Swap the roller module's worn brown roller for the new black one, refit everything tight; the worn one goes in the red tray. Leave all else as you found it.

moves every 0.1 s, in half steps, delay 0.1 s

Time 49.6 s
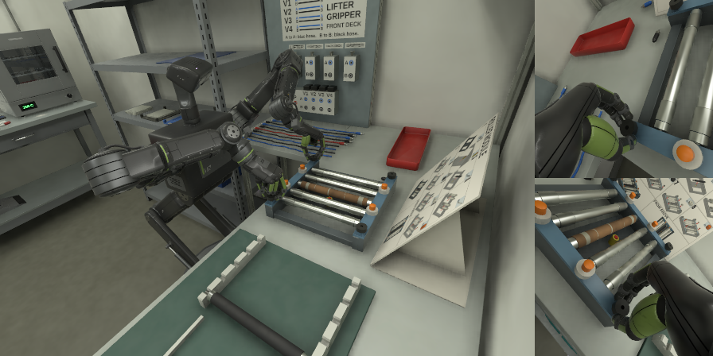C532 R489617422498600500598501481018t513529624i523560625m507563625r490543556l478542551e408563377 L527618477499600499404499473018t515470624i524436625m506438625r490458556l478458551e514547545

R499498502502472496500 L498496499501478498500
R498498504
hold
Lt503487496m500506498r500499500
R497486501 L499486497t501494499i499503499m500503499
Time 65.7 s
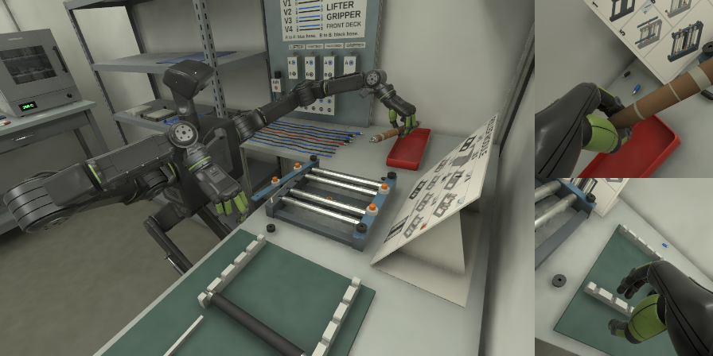C532 R465605387500600500579500439038t515520625i523573625m507574625r490540566l478539559e383565356 L610606484511599489436515575000t515456622i523445624m505447620r490457556l478459551e529580549

L562496576497464494500
L562496576497464494500
L559494572497466492500e501496494
L550494560497472492500
L538494547498478495500
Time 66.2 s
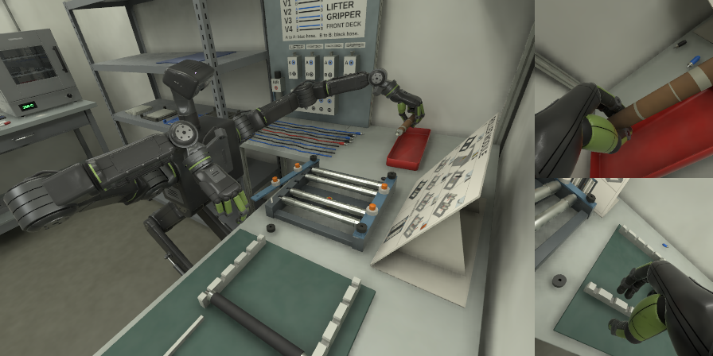C532 R465605387500600500579500439038t515520625i523573625m507574625r490540566l478539559e383565356 L627607505520598491416522550000t515456622i523445624m505447620r490457556l478459551e530581549

L530494536500482496500
L524494528500486496500
L511494517499492497500
hold
hold
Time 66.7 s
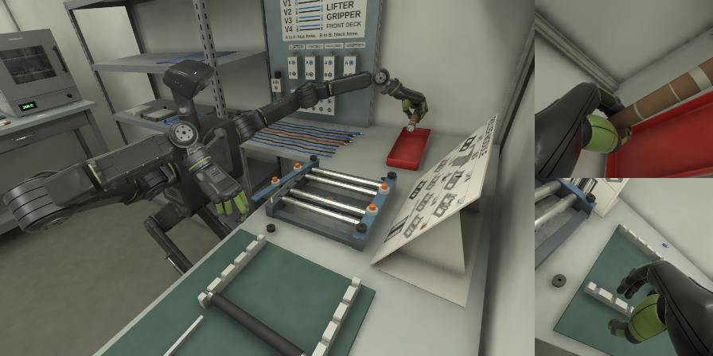C532 R465605387500600500579500439038t515520625i523573625m507574625r490540566l478539559e383565356 L634606513523597493411524539000t515456622i523445624m505447620r490457556l478459551e531581546

L496496498
hold
hold
L496494498
L496494495
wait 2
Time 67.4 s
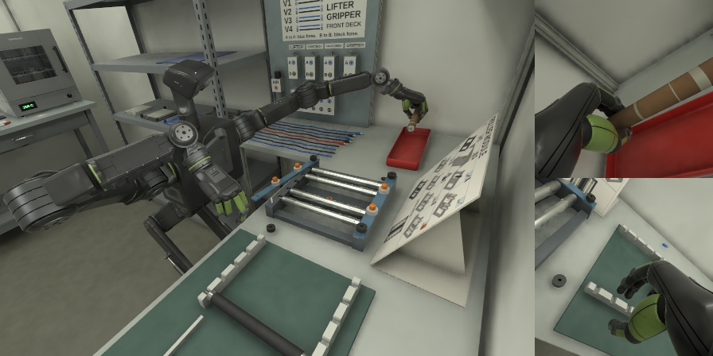C532 R465605387500600500579500439038t515520625i523573625m507574625r490540566l478539559e383565356 L634607512524597493411524539000t515456622i523445624m505447620r490457556l478459551e531581546

L496530491
L496566486498502499500
L497580489
L497572494500502500500t503486495i498512495m500504498e499522511
L496554495500502500500e499514506
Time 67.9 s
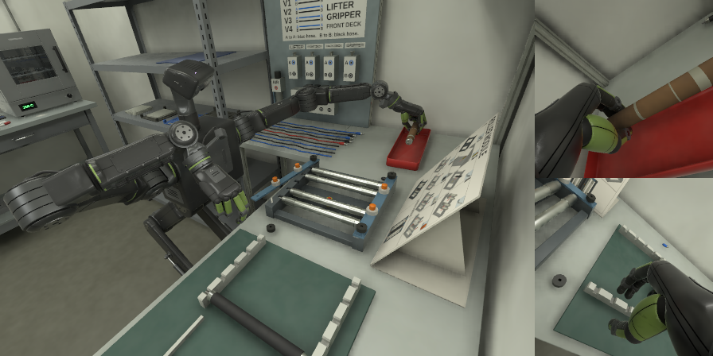C532 R465605387500600500579500439038t515520625i523573625m507574625r490540566l478539559e383565356 L634621510524597492412525540000t515456622i523445624m505447620r490457556l478459551e531586549

L495538497e500512504
L496530500
L496526500
L498514499
hold
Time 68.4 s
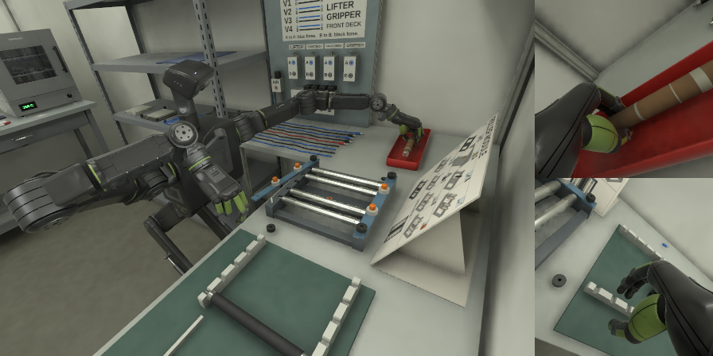C532 R465605387500600500579500439038t515520625i523573625m507574625r490540566l478539559e383565356 L634631510524597492412525541000t515456623i524446624m506447620r490457556l478459551e531589550

hold
hold
L496500500t503489496i498508497
Lt501496499i499503499m500501499
Lt500501500i500499500m500499500
Lt500504500i500498500m500497500
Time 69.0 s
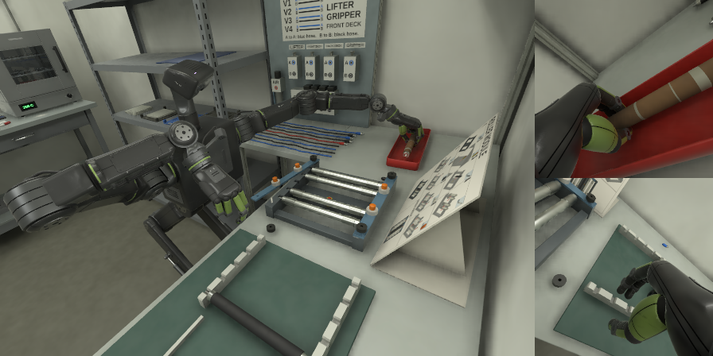C532 R465605387500600500579500439038t515520625i523573625m507574625r490540566l478539559e383565356 L634631510524597492412525541000t515456622i524444624m506447621r490457556l478459551e531589550

Lt500506500i500496499m500495500
Lt500519502i501488500m500484503r500503503l500501504
Lt500523503i500485501m500481504r500501503l500501503
Lt501525503i499488501m501484504r500502506l501502506
Lt501523502l501500503
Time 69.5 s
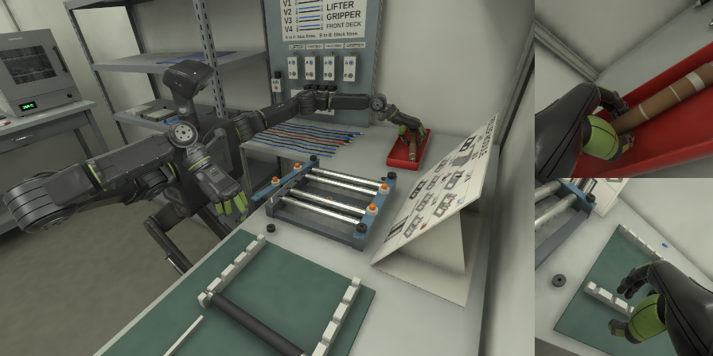C532 R465605387500600500579500439038t515520625i523573625m507574625r490540566l478539559e383565356 L634631509524597492412525541024t515468623i524429625m506428624r490458559l478460554e531589550

L499506502t501520501i500501500m500502500l500500503
Lt501518501i500503500m500506500r500500502l500500502
Li500503500r500500502
Lt500514502i500502500r500500502
L496506503r500500502l501500501
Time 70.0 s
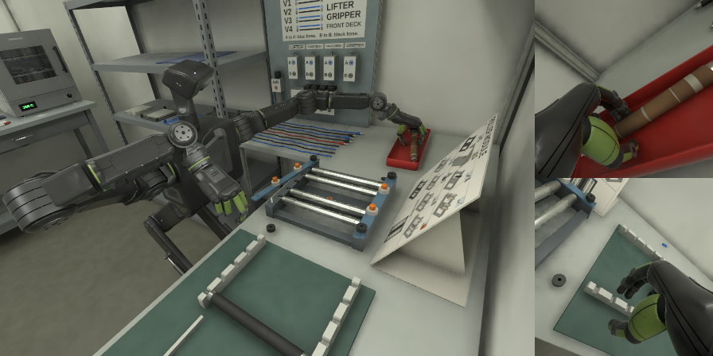C532 R464605387500600500579500439038t515520625i523573625m507574625r490540566l478539559e383565356 L634630509524597492412525541034t516478623i524429625m506429626r490459564l478460558e531589549

L496502503t500512502i500502500
L498486504t500510502
L499466502t500507502l500500501
L498436499t500498501
L496416495t500489500
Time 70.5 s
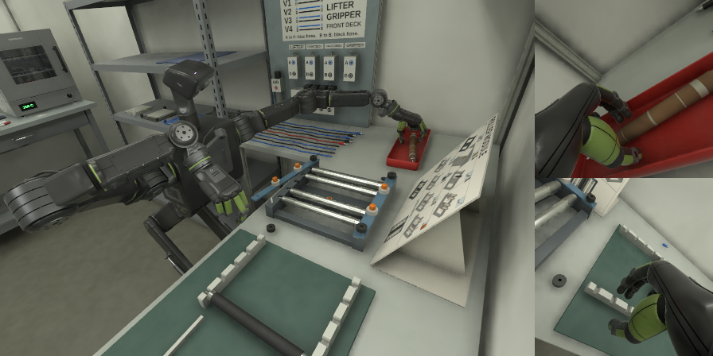C532 R465605387500600500579500439038t515520625i523573625m507574625r490540566l478539559e383565356 L634625510523597492412524541044t515489625i524431625m506430626r490459565l479461559e531588549

L488408485501504498500t500488499i500499500
L475414466500510500500e495464493
L456444445500516500500
L442474426500522500500
L437494419500526500500
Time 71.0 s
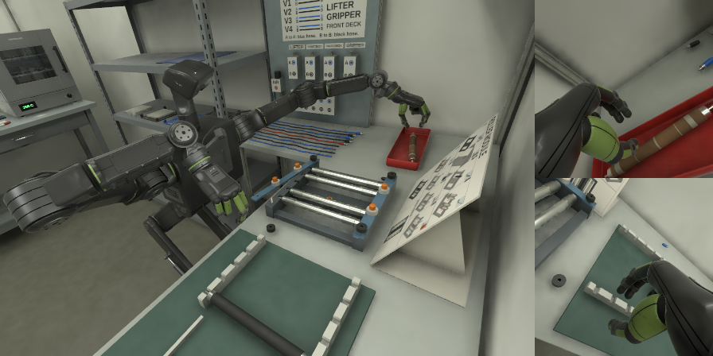C532 R465605387500600500579500439038t515520625i523573625m507574625r490540566l478539559e383565356 L627607501523597490416525549032t516477625i524430625m506430626r490459566l478461560e530581549

L436496416499526502500
L434498415499526502500e495494504
L434498415499526502500
L435496414497526501500
L434498415500526500500
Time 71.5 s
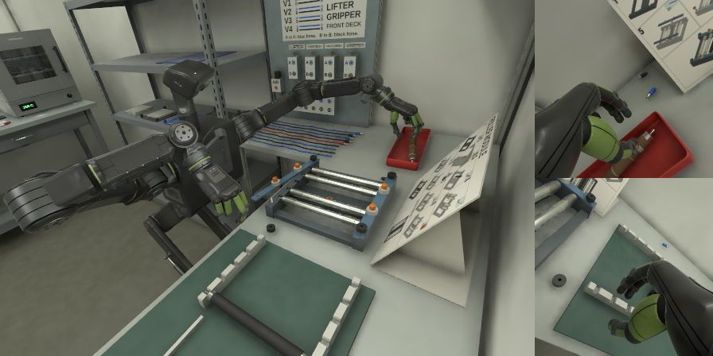C532 R465605387500600500579500439038t515520625i523573625m507574625r490540566l478539559e383565356 L610606478519597485430525567032t516477625i524430625m506430626r490459566l478461560e528580551

L434498415500526500500
L436496416499526502500e507488479
L436496416499526502500e507482474
L436496416500526500500
L436498416500526500500
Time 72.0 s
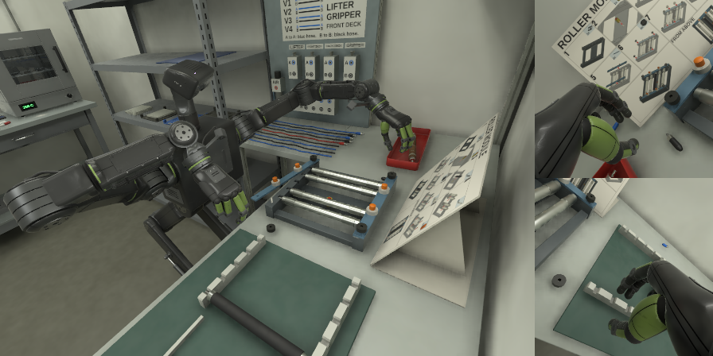C532 R465605387500600500579500439038t515520625i523573625m507574625r490540566l478539559e383565356 L592606455515597481449524582032t516477625i524430625m506430626r490459566l478461560e530578546

L436498416497526501500
L436496416497526501500
L436496416500526500500e511488454
L436498416500524500500e509484448
L436498416500524500500e508490446
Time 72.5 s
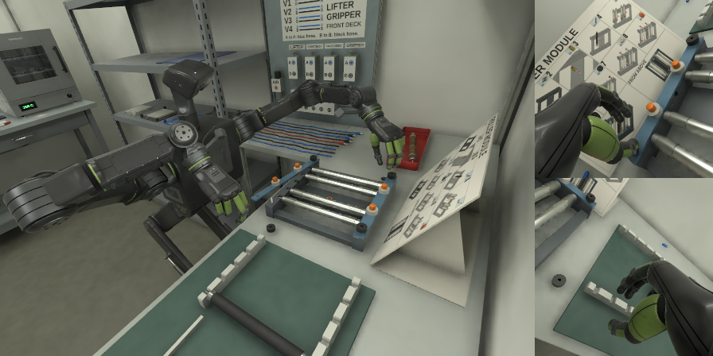C532 R465605387500600500579500439038t515520625i523573625m507574625r490540566l478539559e383565356 L574606432510597478470524592032t516477625i524430625m506430626r490459566l478461560e533576535

L435498418499526502500e509496439
L435496418499526502500
L436496416498526499500
L436498416498526499500
L435498418500524500500e499502425
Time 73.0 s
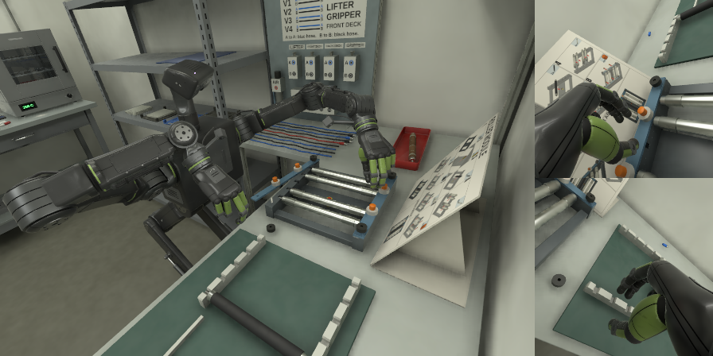C532 R465605386500600500579500439038t515520625i523573625m507574625r490540566l478539559e383565356 L557606408504597476493524597032t516477625i524430625m506430626r490459566l478461560e536575518

L435498418500524500500e494500422
L436496416498526499500e489504417
L437498417498526499500e485510413
L437498419500524500500e479512412
L439498423500524500500e473514409
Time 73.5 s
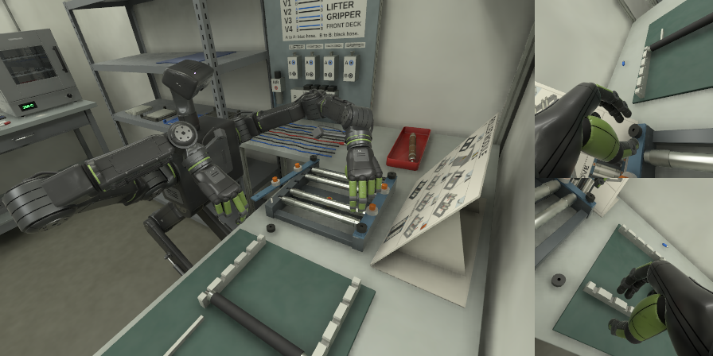C532 R464605386500600500579500439038t515520625i523573625m507574625r490540566l478539559e383565356 L539606385498597476517524596032t516477625i524430625m506430626r490459566l478461560e533576496

L447498433499520502500e471514422
L458498446499516502500e470512437
L467496460498514499500
L474496468498510499500
L486498484500506500500
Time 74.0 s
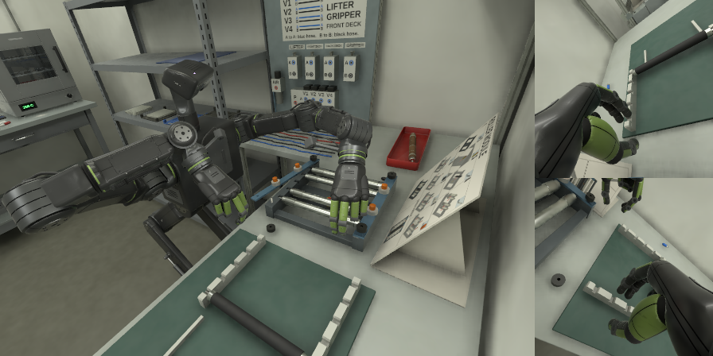C532 R464605386500600500579500439038t515520625i523573625m507574625r490540566l478539559e383565356 L526606370493597477533524591032t516477625i524430625m506430626r490459566l478461560e526579475

L495498497
hold
hold
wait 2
L503498504
hold
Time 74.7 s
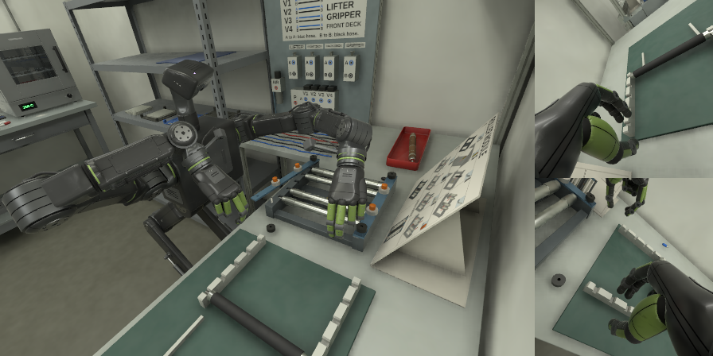C532 R464605386500600500579500439038t515520625i523573625m507574625r490540566l478539559e383565356 L525606368493597477534524591032t516477625i524430625m506430626r490459566l478461560e524579472

L502498505
hold
hold
hold
B500497498
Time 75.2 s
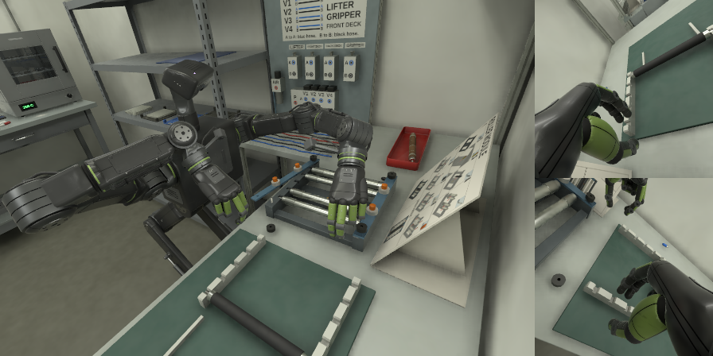C532 R464605386500600500579500439038t515520625i523573625m507574625r490540566l478539559e383565356 L526606368493597477534524591032t516477625i524430625m506430626r490459566l478461560e524580472

B501488490
B502474480
L494498494 B503461470
B503452464
B502449461
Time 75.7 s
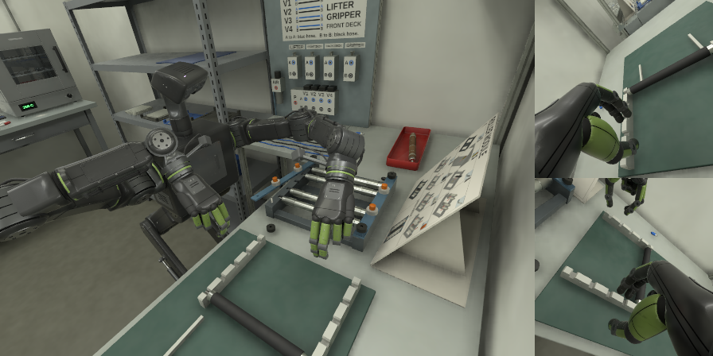C532 R451605373500600500575500433038t515520625i523573625m507574625r490540566l478539559e371565350 L511606351491597477540525588032t516477625i524430625m506430626r490459566l478461560e518580458

B502452463
B502459469
B502471477
B501485488
hold
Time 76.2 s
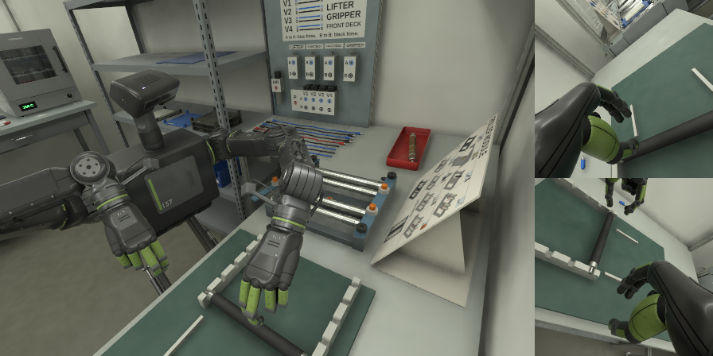C532 R425605352501600500566500425038t515520625i523573625m507574625r490540566l478539559e342565338 L482606323489597479550524583032t516477625i524430625m506430626r490459566l478461560e502579427

hold
hold
hold
hold
hold
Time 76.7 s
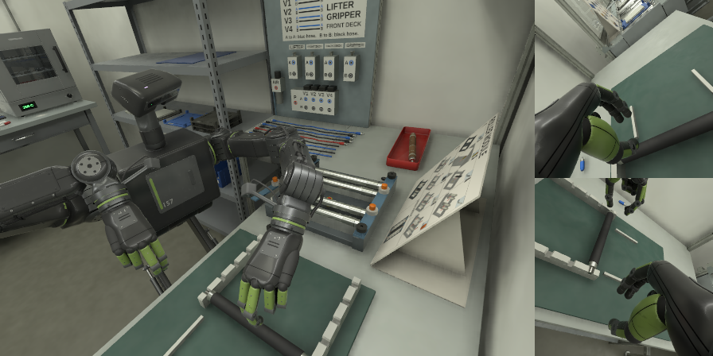C532 R426605352500600500566500425038t515520625i523573625m507574625r490540566l478539559e340565338 L483606323488597479550524583032t516477625i524430625m506430626r490459566l478461560e501580426

hold
hold
hold
L499504502t499501500i500499500m500499500
L496534503t499503500i500497500m500497500
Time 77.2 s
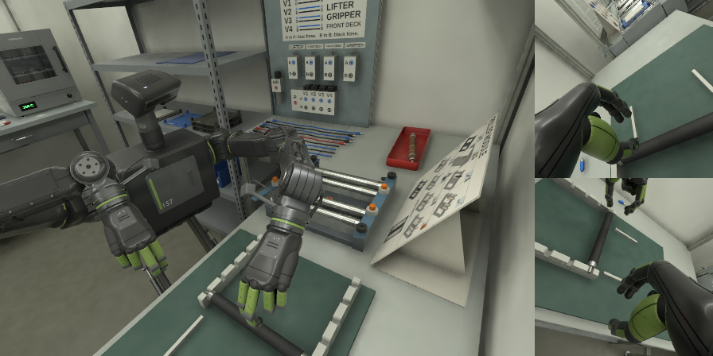C532 R426605352500600500566500425038t515520625i523573625m507574625r490540566l478539559e340565338 L483606323488597479550524583032t516477625i524430625m506430626r490459566l478461560e501580426

L494564506
L496574507
L497566505
L498552504e507522504
L499538502
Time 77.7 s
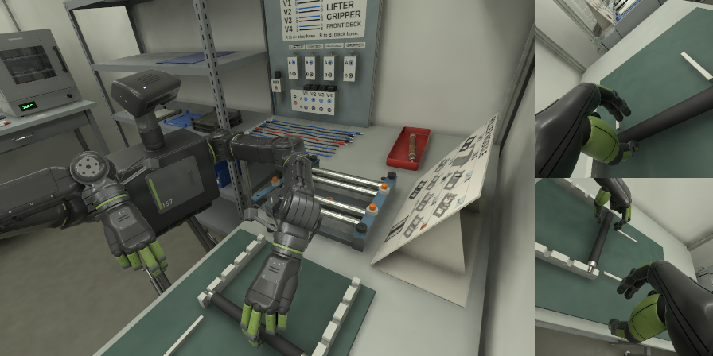C532 R426605352500600500566500425038t515520625i523573625m507574625r490540566l478539559e340565338 L482623324488597479550524583037t515480625i524427625m506427626r490459566l478461560e504588427

L501530503
L500528504
L500516504
hold
L500508500t501502500
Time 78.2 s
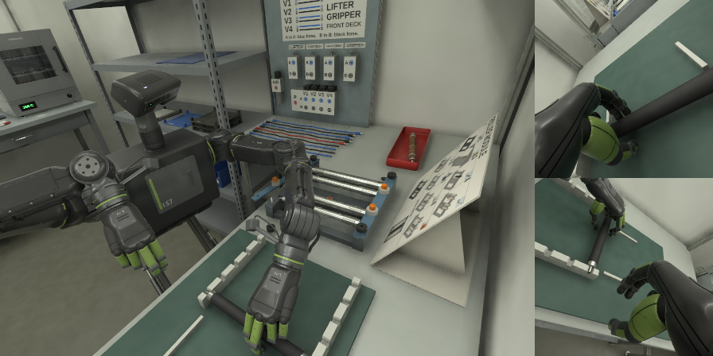C532 R426605352500600500566500425038t515520625i523573625m507574625r490540566l478539559e340565338 L482629324489597478550524583036t514478624i524427625m506427626r490459566l478461560e505591428

hold
hold
Lt500497500i500505500m500506499
Lm500506500
Li500505500m500505500
Lt500497500i500505500m500505500
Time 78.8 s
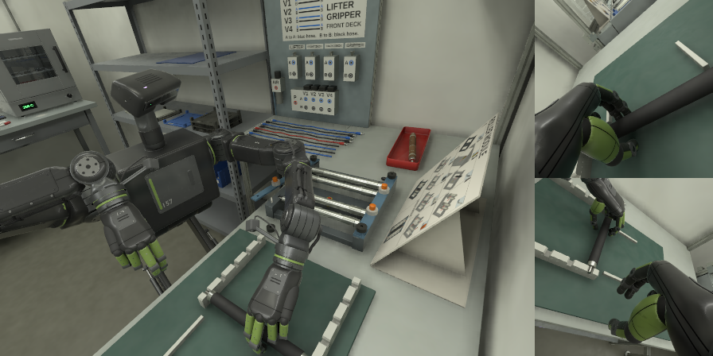C532 R426605352500600500566500425038t515520625i523573625m507574625r490540566l478539559e340565338 L482629324489597479550524583031t515477624i524431625m506431625r490459566l478461560e505591428

Li500505500m500505500
Lt500497501i500505500m500505500
Lt500503501i500505500m500500499
Li500505500m500499499
Lt500498500i500501500m500503499
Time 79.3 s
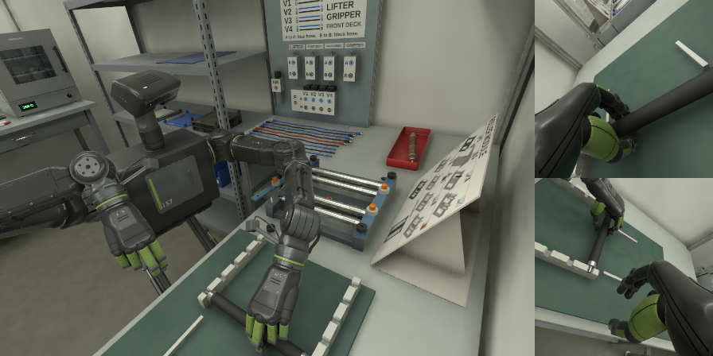C532 R426605352500600500566500425038t515520625i523573625m507574625r490540566l478539559e340565338 L482629324489597479550524583022t515474624i524437626m506436626r490459566l478461560e505591428

Lt501490498i499504498m500507498r500500499l500500499
Lt502481495i498508497m499511497r500500497l501500497
Lt502477492i498511496m499513495
Lr500500497l501499497
Li499510497m500508497r500500497l501500498
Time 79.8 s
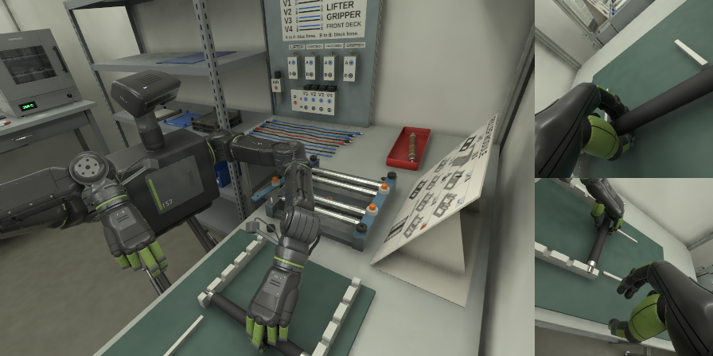C532 R426605352500600500566500425038t515520625i523573625m507574625r490540566l478539559e340565338 L482630323489597479550524583002t516461621i523444624m506444623r490459563l479460557e505591427

Lt501490496l500500498
Lt501489497i499509497r500499497l500500498
Lt501487496m500504499l500500498
Lt501486495i498508497r500499497l500499498
Lt501485494i498509497m499505499l500499498
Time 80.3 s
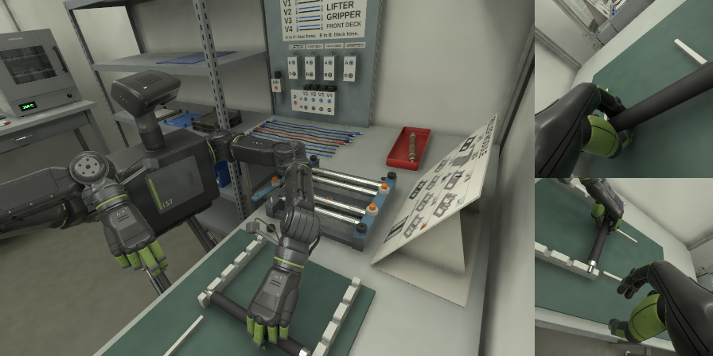C532 R426605352500600500566500425038t515520625i523573625m507574625r490540566l478539559e340565338 L482630323489597479550524583000t516459621i523447623m506450621r490458559l479460554e505591428

Lr500499497l500499498
L500492504t501485494i498510496
L500476504t501484494i498511496l500499499
L501456503
L499434502
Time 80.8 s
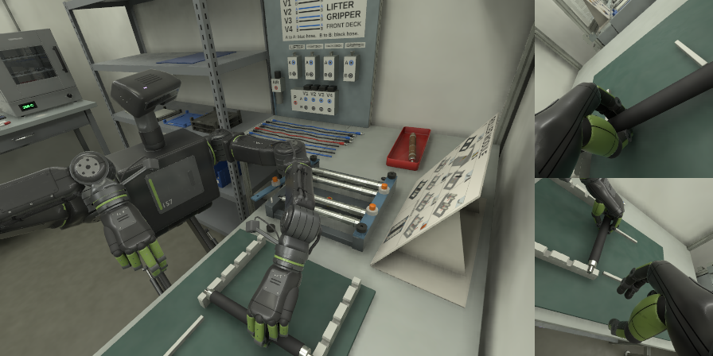C532 R426605352500600500566500425038t515520625i523573625m507574625r490540566l478539559e340565338 L482629324489597479550524583000t515459621i522447624m505451622r490457556l478459551e505591428

L500416504
L509410518505502498500e487448502
L521416538513504498500
L534446563521508495500
L546478583526512493500
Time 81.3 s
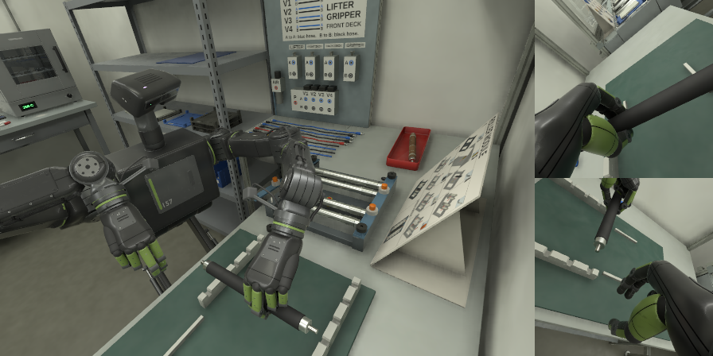C532 R426605352500600500566500425038t515520625i523573625m507574625r490540566l478539559e340565338 L484608327490598483552520583000t515459622i523447624m505451622r490457556l478458551e503579428

L554494590531514494500m500505497
L553496589531514494500e508482520
L543498577526512493500e505482516
L534498563523510494500e502488513
L527498552518508496500e503494506
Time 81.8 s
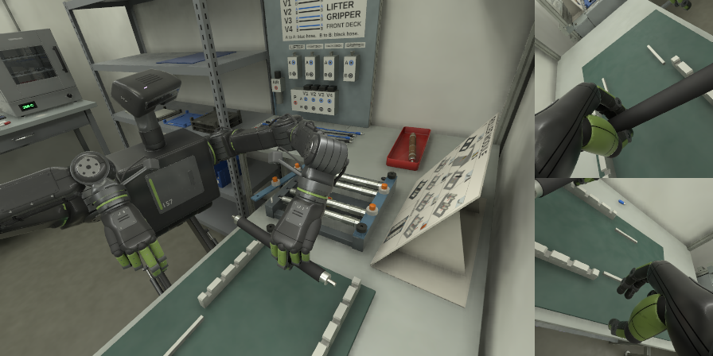C532 R426605352500600500566500425038t515520625i523573625m507574625r490540566l478539559e340565338 L498606350496600508562496579000t515459622i523448624m505452622r490457556l478458551e506574435

L523498542515506497500e500494504
L514500525
L504496509503502499500
hold
hold
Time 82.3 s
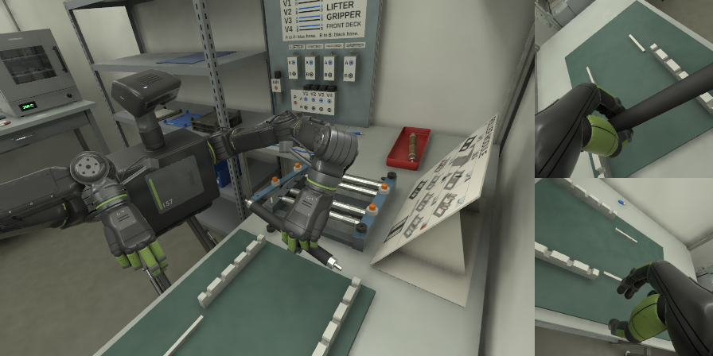C532 R426605352500600500566500425038t515520625i523573625m507574625r490540566l478539559e340565338 L503606359499598519565486575000t515459622i523448624m505452622r490457556l478458551e507573437

hold
hold
L498498504
hold
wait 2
B499503502
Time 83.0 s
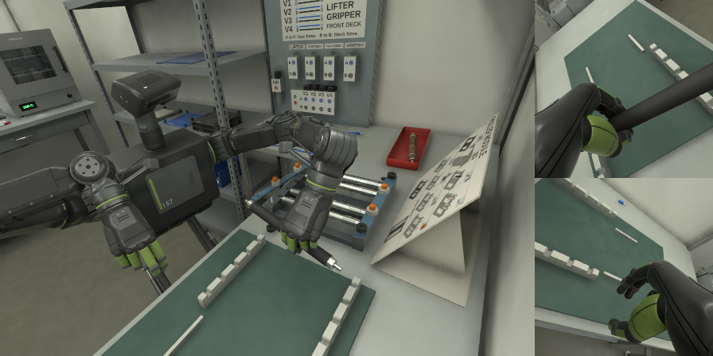C532 R426605352500600500566500425038t515520625i523573625m507574625r490540566l478539559e340565338 L502606359499598519565486575000t515459622i523447624m505452622r490457556l478458551e507573437

B495512508
B489526517
B484538525
B480547531
B478553534
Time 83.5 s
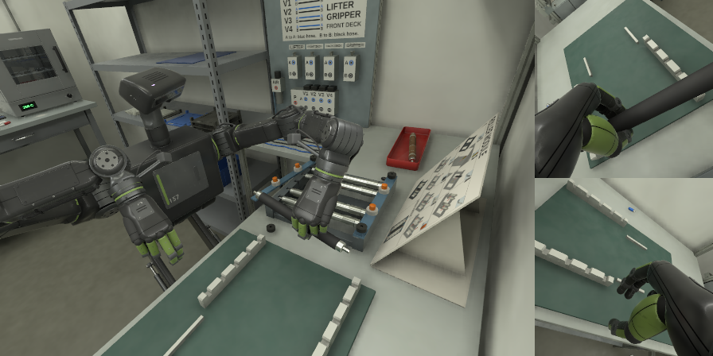C532 R435605363500600500570500428038t515520625i523573625m507574625r490540566l478539559e351565345 L511606373499598519562486577000t515459622i523447624m505452622r490457556l478458551e513573452

B477555536
B477553535
B479548532
B483540526
B488528519
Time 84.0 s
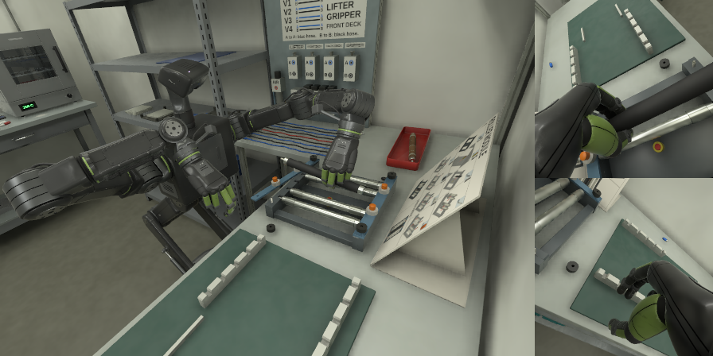C532 R458605398500600500578500438038t515520625i523573625m507574625r490540566l478539559e376565368 L532606418496598518551486585000t515459622i523447624m505452622r490457556l478458551e523573495

B494515510
hold
hold
Lt500484494m500505497
hold
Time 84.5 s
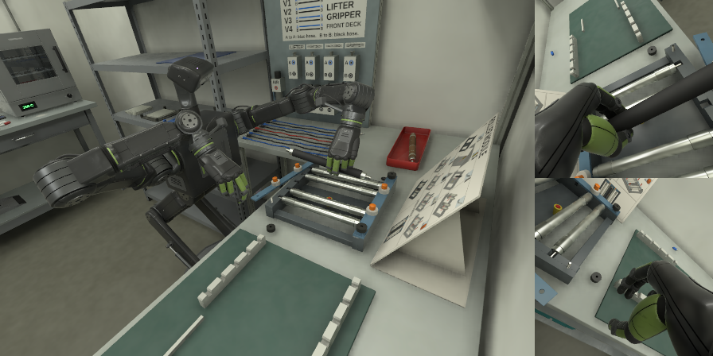C532 R463605407500600500581500441038t515520625i523573625m507574625r490540566l478539559e382566375 L536607429495598518548486587000t515459622i523447624m505452622r490457556l478458551e525573507

hold
hold
hold
hold
R534496491500496500500 L496528498503504506500
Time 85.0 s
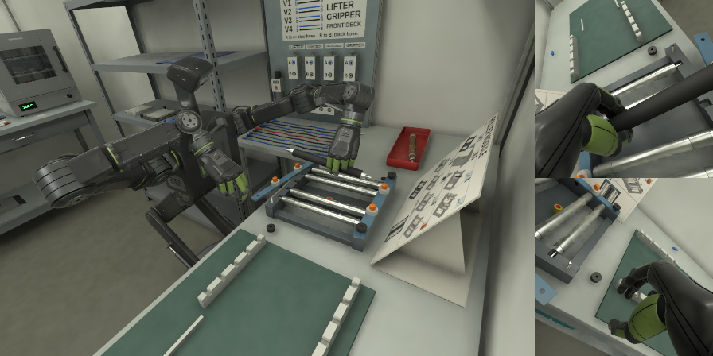C532 R463605407500600500581500441038t515520625i523573625m507574625r490540566l478539559e382565375 L537606430495598518548486587000t515459622i523448624m506452622r490457556l478458551e525573507

R568494482500490500500 L494556499506506510500
R590496475500486500500 L498560499505504507500
R595494474500486500500e562494503 L499544502
R597492474498486499500e564492507 L496530503
R595492474498486499500e566496508 L495522504499500502500
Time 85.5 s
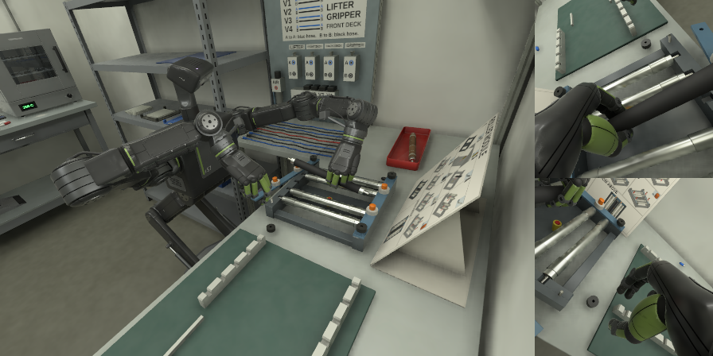C532 R481604402499600501586501448038t515520625i523573625m507574625r490540566l478539559e394564375 L536618429491597522551486585000t515459622i523448624m506452622r490457556l478458551e526580505

R596492472499486497500 L498520504
R598494473499486497500 L499520502
R598494473499486497500 L499512502
R598492473499486497500
R595492474499486497500
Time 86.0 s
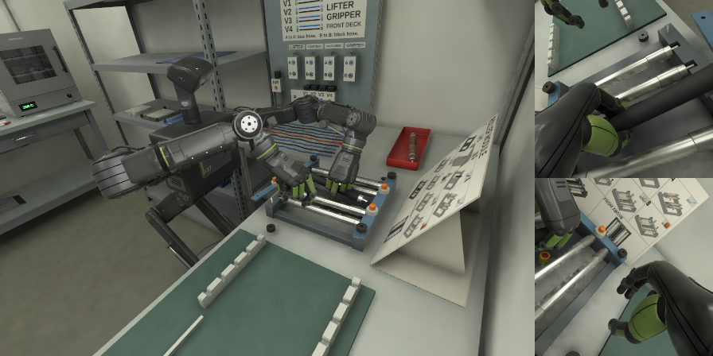C532 R508603394499600500592501460038t515520625i523573625m507574625r490540566l478539559e413565378 L536624429491597521551486585000t515459622i523448624m506452622r490457556l478458551e527583506

R593492474498486499500
R577492478498488499500
R563494484499490497500
R549494488499492497500
R540494489499494497500
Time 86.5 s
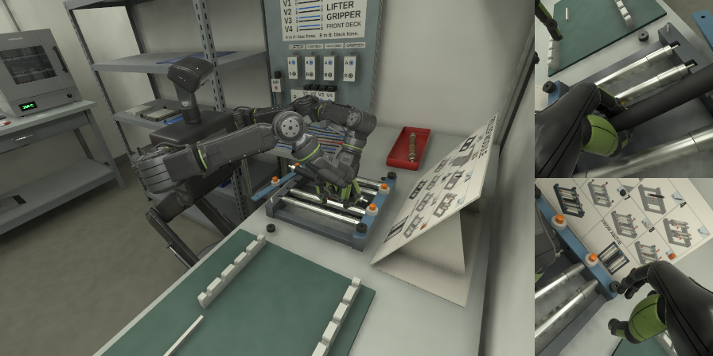C532 R531602387499600500596501471038t515520625i523573625m507574625r490540566l478539559e433569386 L536624429491597521551486585000t515459622i523448624m506452622r490457556l478458551e528583507

R521496495 Lt501484494m500506496
hold
R497496501
hold
hold
